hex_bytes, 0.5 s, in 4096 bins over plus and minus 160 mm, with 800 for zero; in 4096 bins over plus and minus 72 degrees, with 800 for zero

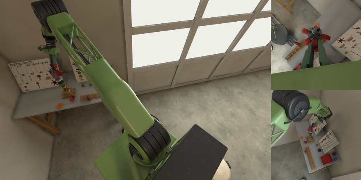R -677 700 788, -15 87 -48, -96 0 29, 15. Base. Camera 1066, 0 80 60, 100 0 0

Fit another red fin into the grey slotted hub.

6C0803A298118037E8ECC800800800
